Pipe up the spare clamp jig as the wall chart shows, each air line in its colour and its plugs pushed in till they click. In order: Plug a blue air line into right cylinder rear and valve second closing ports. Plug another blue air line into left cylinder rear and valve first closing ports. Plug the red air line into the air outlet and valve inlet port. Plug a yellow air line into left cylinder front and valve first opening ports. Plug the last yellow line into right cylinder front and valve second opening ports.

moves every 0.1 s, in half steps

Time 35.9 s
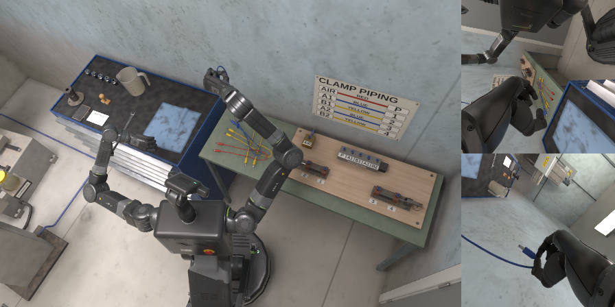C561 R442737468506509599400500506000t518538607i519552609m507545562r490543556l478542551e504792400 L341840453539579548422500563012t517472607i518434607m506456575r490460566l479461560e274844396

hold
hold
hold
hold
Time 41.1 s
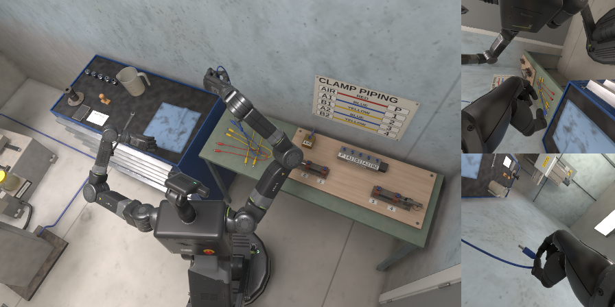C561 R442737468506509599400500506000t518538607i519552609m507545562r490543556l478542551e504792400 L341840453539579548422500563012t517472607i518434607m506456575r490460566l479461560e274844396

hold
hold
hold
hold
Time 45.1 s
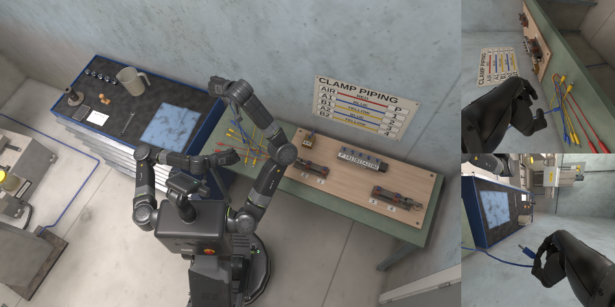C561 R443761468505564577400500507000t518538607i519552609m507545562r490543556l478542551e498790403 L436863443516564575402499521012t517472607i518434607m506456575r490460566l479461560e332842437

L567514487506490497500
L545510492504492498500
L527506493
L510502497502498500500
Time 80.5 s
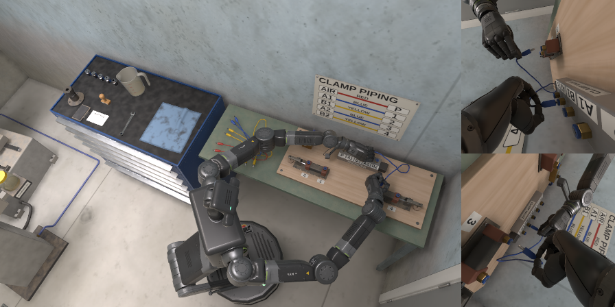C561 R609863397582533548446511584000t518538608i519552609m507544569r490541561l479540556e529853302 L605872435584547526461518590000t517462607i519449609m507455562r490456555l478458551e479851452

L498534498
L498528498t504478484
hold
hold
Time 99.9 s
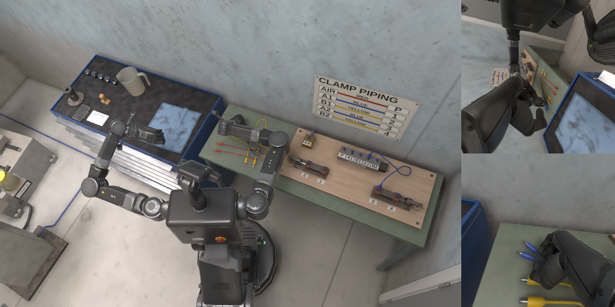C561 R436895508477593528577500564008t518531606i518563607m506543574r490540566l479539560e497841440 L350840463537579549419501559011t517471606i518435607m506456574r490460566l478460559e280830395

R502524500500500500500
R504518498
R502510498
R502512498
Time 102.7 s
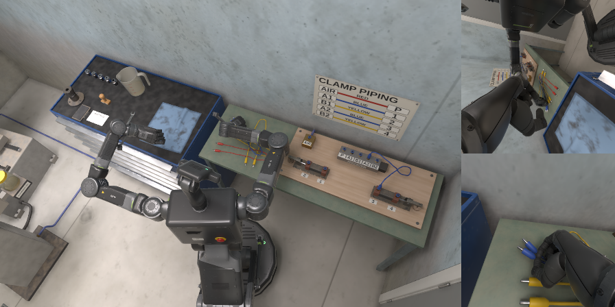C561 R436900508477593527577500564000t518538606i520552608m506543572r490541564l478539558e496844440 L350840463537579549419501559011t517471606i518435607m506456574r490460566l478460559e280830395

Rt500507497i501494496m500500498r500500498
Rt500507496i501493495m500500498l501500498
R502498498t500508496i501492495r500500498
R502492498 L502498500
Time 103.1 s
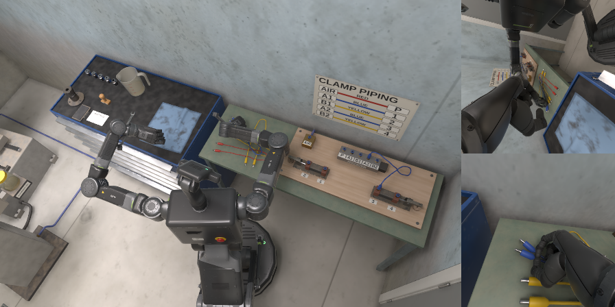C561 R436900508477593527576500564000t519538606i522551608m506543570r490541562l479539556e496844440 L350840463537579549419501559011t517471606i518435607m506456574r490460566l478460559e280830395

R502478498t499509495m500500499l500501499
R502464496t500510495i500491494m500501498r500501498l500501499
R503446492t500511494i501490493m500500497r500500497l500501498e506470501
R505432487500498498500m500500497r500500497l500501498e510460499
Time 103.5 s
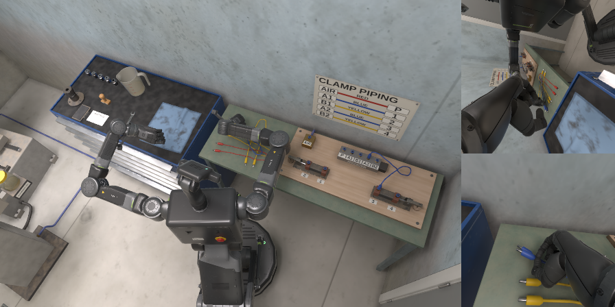C561 R436891507477593527576500565000t518538607i519552608m507544567r490541559l479541554e497841440 L350840463537579549419501559011t517471606i518435607m506456574r490460566l478460559e280830396

R506424483501492494500m500500497r499501497l500501498e512456497
R504422482503486490500m500500497l500501498
R504426480502480484500m500501498l500501498
R504434478502474480500m500501498r500501498
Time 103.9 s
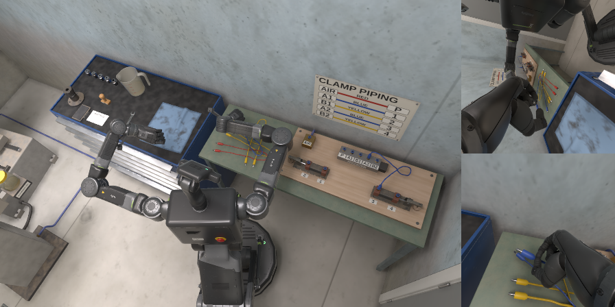C561 R437876503483595526568492573000t518538607i519552608m507544564r490542557l478542552e500831439 L350840463537579549419501559011t517471606i518435607m506456574r490460566l478460559e280830396

R504438478504472478500
R504438478504470476500e515454488
R504438480504470476500e515452486
R504438478504470476500e511456487
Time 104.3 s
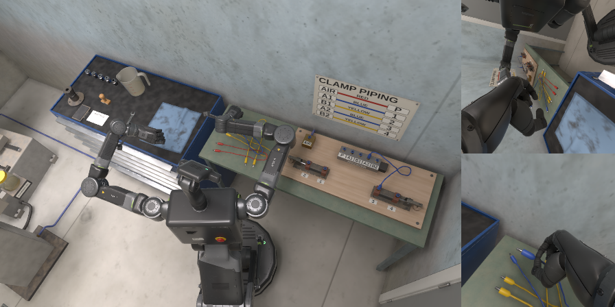C561 R438864499493596527550480584000t518538607i519552608m507545563r490543556l478542551e503822436 L350840463537579549419501559011t517471606i518435607m506456574r490460566l478460559e280830396

R504440478504472476500e517462484
R506442477504472478500e516462482
R504438478504470478500
R504440476504470476500
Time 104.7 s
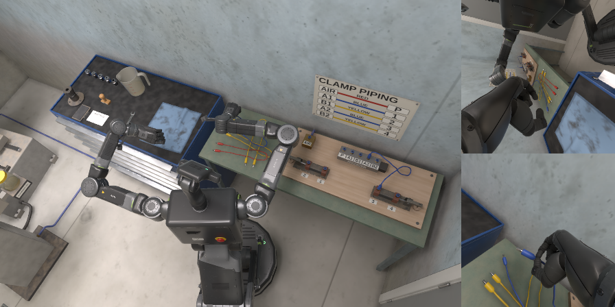C561 R439852495504596529526471592000t518538607i519552608m507545563r490543556l478542551e507814433 L350840463537579549419501559011t517471606i518435607m506456574r490460566l478460559e280830396

R504440476504470476500
R504440478504470476500
R506440477504470478500 L508498497
R506438477504470478500e518468474 L516500496502498500500
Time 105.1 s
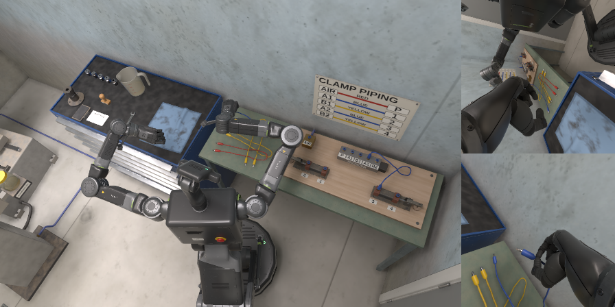C561 R440839491514593534500465594000t518538607i519552608m507545563r490543556l478542551e510807428 L350840463537579549419501559011t517471606i518435607m506456574r490460566l478460559e280830396

R506438479504470476500e515464472 L532504495502496500500
R508438483504472476500 L548508495504494500500
R509440487504472478500 L564512496504492498500
R511440493504470478500 L578516494504488498500
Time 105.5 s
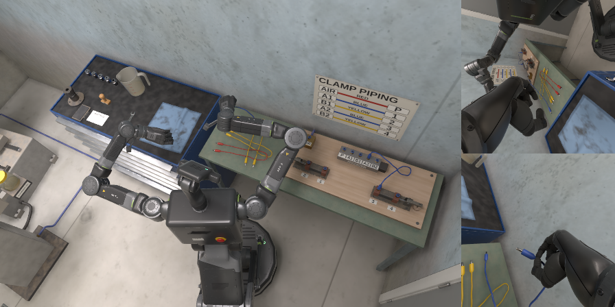C561 R442825487523588542470466589000t518538607i519552608m507545563r490543556l478542551e513801423 L362843463534578553416500554011t517471606i518435607m506456574r490460566l478460559e281830398

R512438495504470478500 L586518494506488497500
R512438495504470478500 L588516493506488497500
R511438493506470475500 L586516494506488497500e517492534
R513436493506470475500 L586518494506488497500e522484538
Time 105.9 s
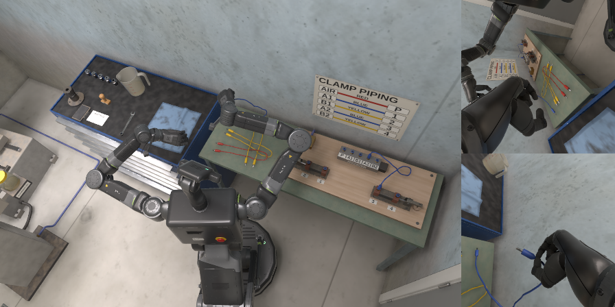C561 R444813487527583549448470580000t518538607i519552609m507545563r490543556l478542551e516798418 L378847462531575558412499548011t517471606i518435607m506456574r490460566l478460559e284830404

R514436495504470476500t501513492i503487491 L586518492506488499500e529484545
R512436495504470476500t501511494i503489493 L588518491506488497500
R512440495504472478500t501513492i503487491 L588518493508488497500
R512438495506470477500t501515490i503485489 L586518494508488497500
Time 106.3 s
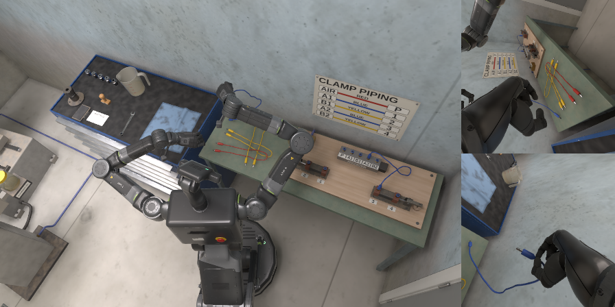C561 R446798487530575559425480564000t518538607i519552609m507545563r490543556l478542551e517794415 L398851462526572564408498538011t517471606i518435607m506456574r490460566l478460559e291827415

R514438495506470475500t501514491i503486490e499484486 L586516494506488497500
R511438493504470476500t501515490i503485489e495480488 L586518494506488497500e562484562
R509438493504472476500t502518489i504484487 L586518494506488497500
R510438495504474480500t502520487i504482485 L586516494508490497500
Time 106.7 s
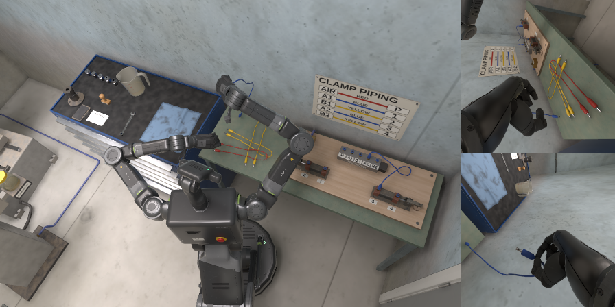C561 R449785486529568567411493545000t518539607i519551609m507545563r490543556l478542551e516791413 L416855461521569569405499530011t517471606i518435607m506456574r490460566l478460559e305824429

R510444495504478483500t502521485i504480483 L584520494508488497500
R508446495503484486500t502520486i504481484 L586518496506488497500
R504448496501492492500t503521485i505480483 L586516494506488497500
R500448496t502517489i504483487m500500499r500501499l500500499 L586516494508488497500
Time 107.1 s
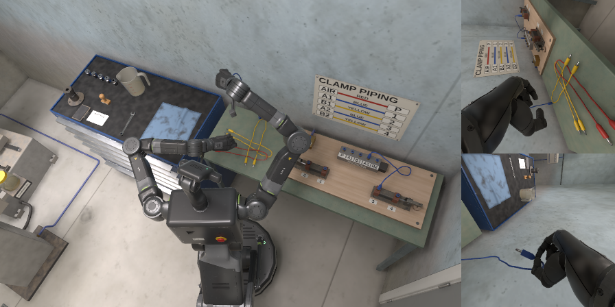C561 R450774486527565571407499536000t519539607i519551609m507545563r490543556l478542551e513787413 L435860461516566573403499522011t517471606i518435607m506456574r490460566l478460559e324827441

R498452498502500498500t501513492i503487491m500501498 L584518494508488497500e604514534
R498452498t500511493i502489492m500500499 L584518494506488497500
R498454496 L576516495506488497500
R498462496m500500501e479480494 L564514496506490499500
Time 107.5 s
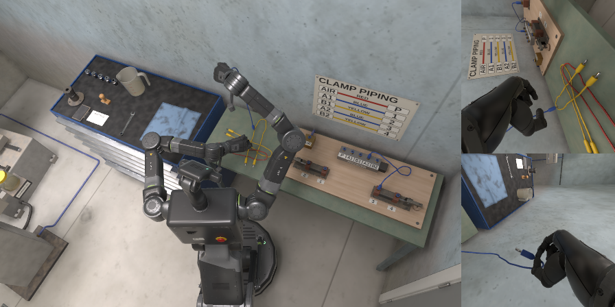C561 R450765486527565571407500536000t519539607i520552609m507545562r490544555l478542550e508783413 L452863460510563577401500513011t517471606i518435607m506456574r490460566l478460559e346831447

R498470496e485484493 L548510497504494500500
R496478496e488490497 L532506497504496498500
R496486498r500500501e492494501 L514502497
Re498498500 L504500498
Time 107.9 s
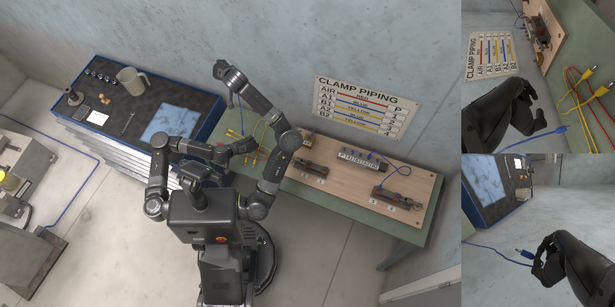C561 R450761486528564571407500536000t519539607i520552609m507545562r490543555l478542550e505780412 L458865460508561578401500511011t517471606i518435607m506456574r490460566l478460559e355833448

Rl501500501 L500498498500500500500
hold
hold
L498496498
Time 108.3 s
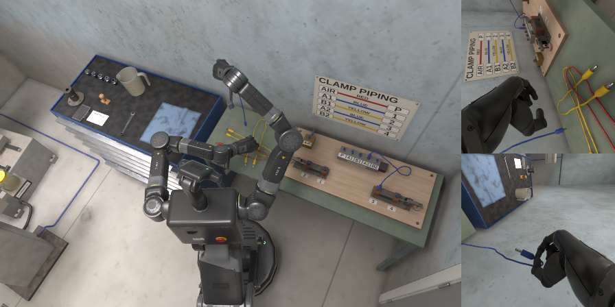C561 R450761486528564571407500536000t519539607i520552609m507545562r490544556l478542551e505780412 L458865460508562578401500511011t517471606i518435607m506456574r490460566l478460559e356833448

R496498496 L496496498
R494498497 L494496499
R492498497 L494496499
R494498497500498500500
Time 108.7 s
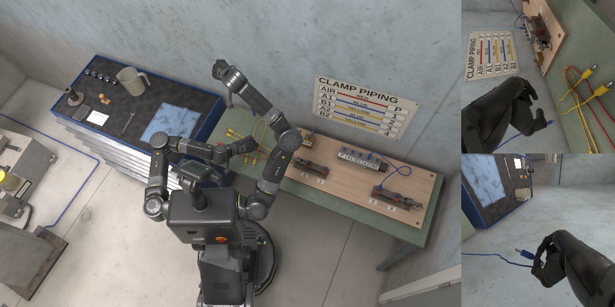C561 R450761486528564571407500536000t519539607i520552609m507545562r490544556l478542551e505780412 L458865460508562578401500511011t517471606i518435607m506456574r490460566l478460559e355833448

hold
R498496496500500500500
hold
hold
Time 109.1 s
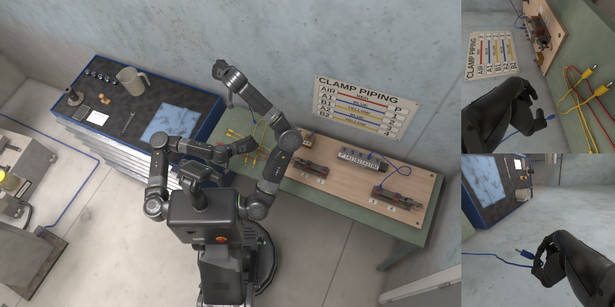C561 R450761486527564571407500536000t519539607i520552609m507545562r490544556l478542551e505780412 L458865460508562578401500511011t517471606i518435607m506456574r490460566l478460559e355833448

hold
R498498498
hold
hold
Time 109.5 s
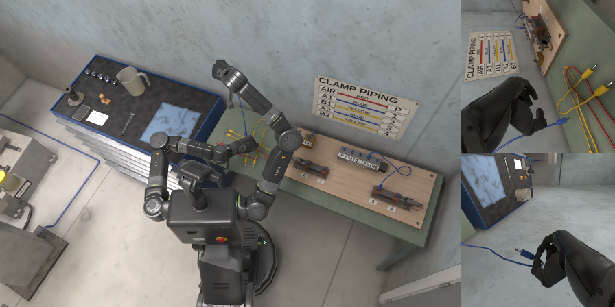C561 R450761486527564571407500536000t519539607i520552609m507545562r490544556l478542551e505780413 L458865460508562578401500511011t517471606i518435607m506456574r490460566l478460559e355833448

hold
hold
hold
hold
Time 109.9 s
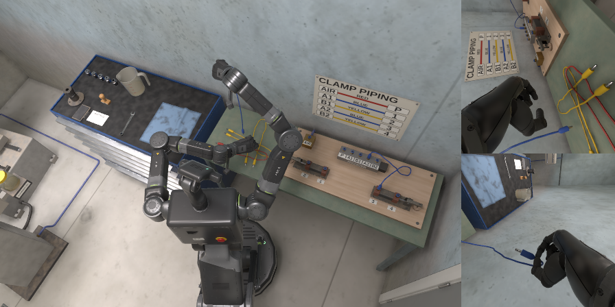C561 R450761486527564571407500536000t519539607i520552609m507545562r490544556l478542551e505780413 L458865460508562578401500511011t517471606i518435607m506456574r490460566l478460559e355833448

hold
hold
hold
hold
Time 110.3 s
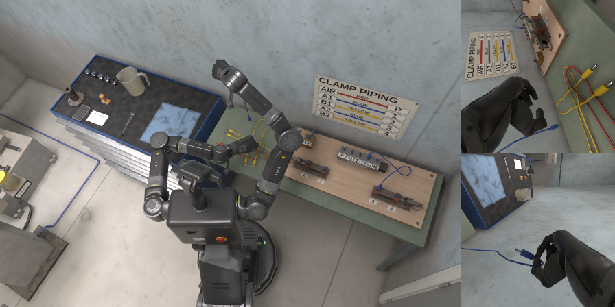C561 R450761486527564571407500536000t519539607i520552609m507545562r490544556l478542551e505780413 L458865460508562578401500511011t517471606i518435607m506456574r490460566l478460559e355833448

hold
hold
hold
hold
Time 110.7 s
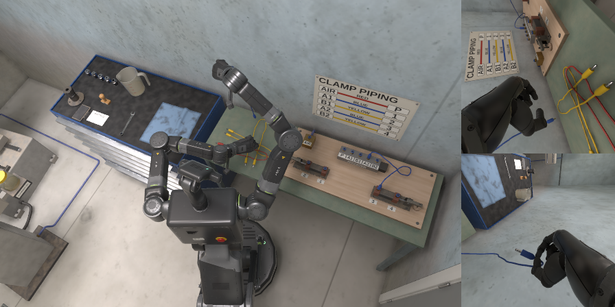C561 R450761486527564571407500536000t519539607i520552609m507545562r490544556l478542551e505780413 L458865460508562578401500511011t517471606i518435607m506456574r490460566l478460559e355833448

hold
hold
hold
hold
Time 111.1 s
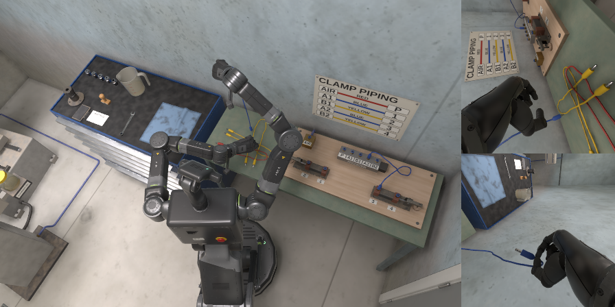C561 R450761486527564571407500536000t519539607i520552609m507545562r490544556l478542551e505780413 L458865460508562578401500511011t517471606i518435607m506456574r490460566l478460559e355833448

hold
hold
hold
hold
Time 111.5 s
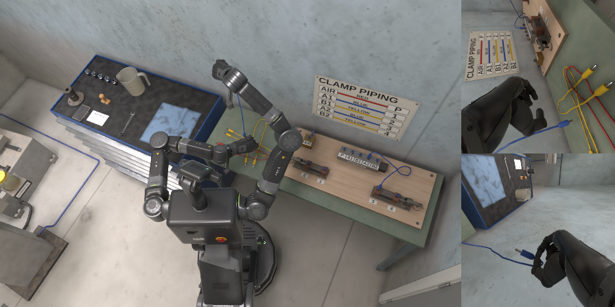C561 R450761486527564571407500536000t519539607i520552609m507545562r490544556l478542551e505780413 L458865460508562578401500511011t517471606i518435607m506456574r490460566l478460559e355833448

hold
hold
hold
hold
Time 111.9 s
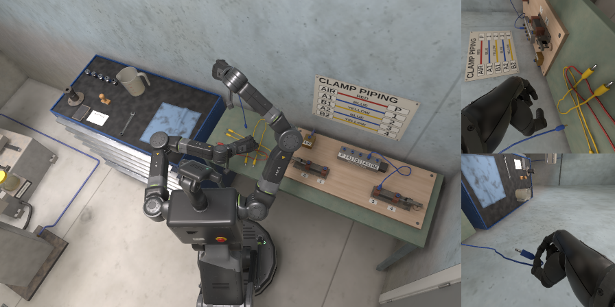C561 R450761486527564571407500536000t519539607i520552609m507545562r490544556l478542551e505780413 L458865460508562578401500511011t517471606i518435607m506456574r490460566l478460559e355833448

hold
hold
hold
hold
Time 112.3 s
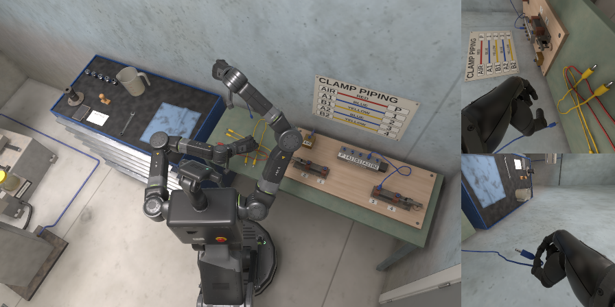C561 R450761486527564571407500536000t519539607i520552609m507545562r490544556l478542551e505780413 L458865460508562578401500511011t517471606i518435607m506456574r490460566l478460559e355833448

hold
hold
hold
hold
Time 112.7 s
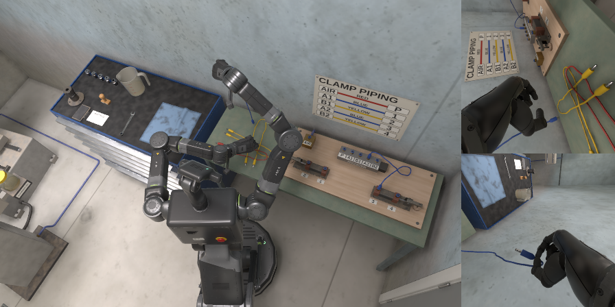C561 R450761486527564571407500536000t519539607i520552609m507545562r490544556l478542551e505780413 L458865460508562578401500511011t517471606i518435607m506456574r490460566l478460559e355833448

hold
hold
hold
hold
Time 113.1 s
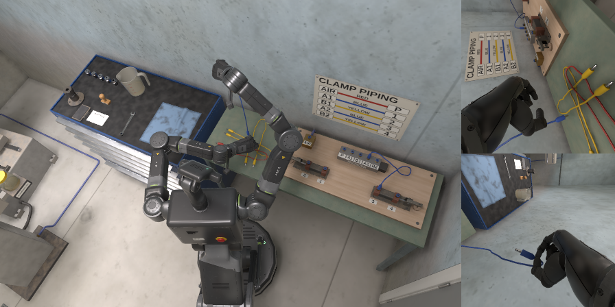C561 R450761486527564571407500536000t519539607i520552609m507545562r490544556l478542551e505780413 L458865460508562578401500511011t517471606i518435607m506456574r490460566l478460559e355833448

hold
hold
hold
hold
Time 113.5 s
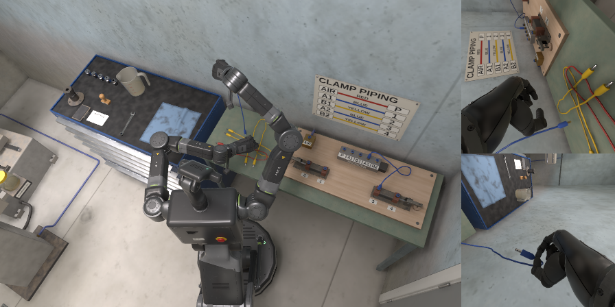C561 R450761486527564571407500536000t519539607i520552609m507545562r490544556l478542551e505780413 L458865460508562578401500511011t517471606i518435607m506456574r490460566l478460559e355833448

hold
hold
hold
hold
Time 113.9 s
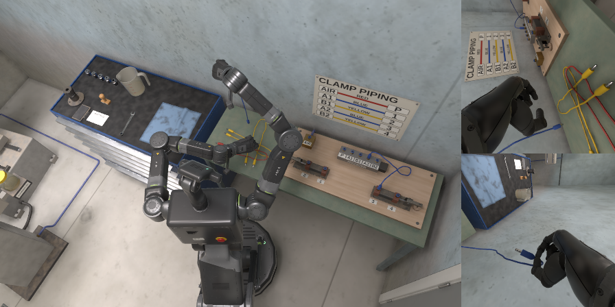C561 R450761486527564571407500536000t519539607i520552609m507545562r490544556l478542551e505780413 L458865460508562578401500511011t517471606i518435607m506456574r490460566l478460559e355833448

hold
hold
hold
hold
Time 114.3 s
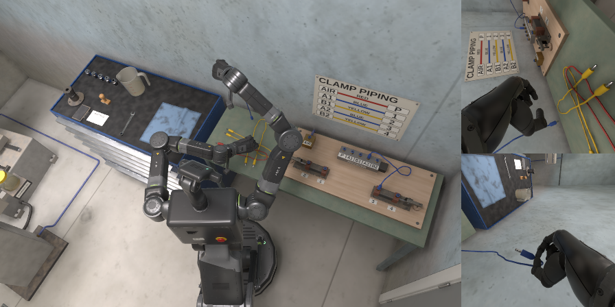C561 R450761486527564571407500536000t519539607i520552609m507545562r490544556l478542551e505780413 L458865460508562578401500511011t517471606i518435607m506456574r490460566l478460559e355833448

hold
hold
hold
hold
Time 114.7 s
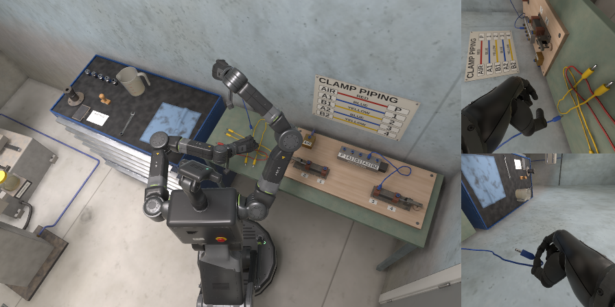C561 R450761486527564571407500536000t519539607i520552609m507545562r490544556l478542551e505780413 L458865460508562578401500511011t517471606i518435607m506456574r490460566l478460559e355833448

hold
hold
hold
hold
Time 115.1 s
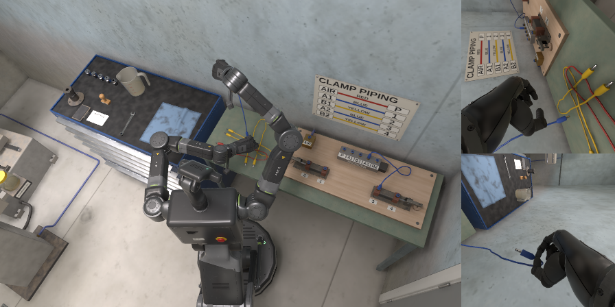C561 R450761486527564571407500536000t519539607i520552609m507545562r490544556l478542551e505780413 L458865460508562578401500511011t517471606i518435607m506456574r490460566l478460559e355833448

hold
hold
hold
hold
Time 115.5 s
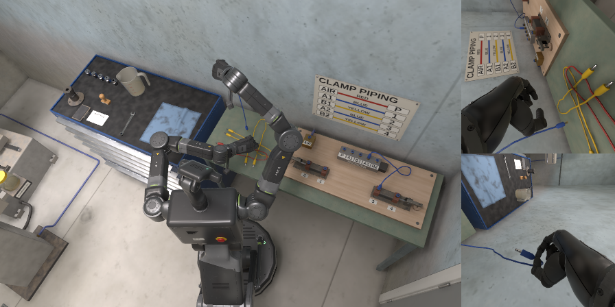C561 R450761486527564571407500536000t519539607i520552609m507545562r490544556l478542551e505780413 L458865460508562578401500511011t517471606i518435607m506456574r490460566l478460559e355833448

hold
hold
hold
hold
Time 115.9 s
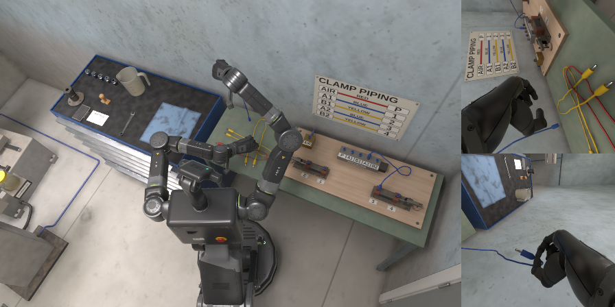C561 R450761486527564571407500536000t519539607i520552609m507545562r490544556l478542551e505780413 L458865460508562578401500511011t517471606i518435607m506456574r490460566l478460559e355833448

hold
hold
hold
hold
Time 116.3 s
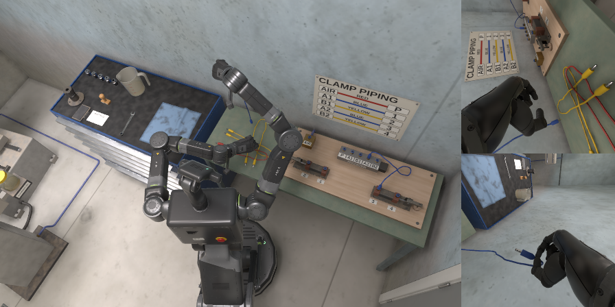C561 R450761486527564571407500536000t519539607i520552609m507545562r490544556l478542551e505780413 L458865460508562578401500511011t517471606i518435607m506456574r490460566l478460559e355833448

hold
hold
hold
hold
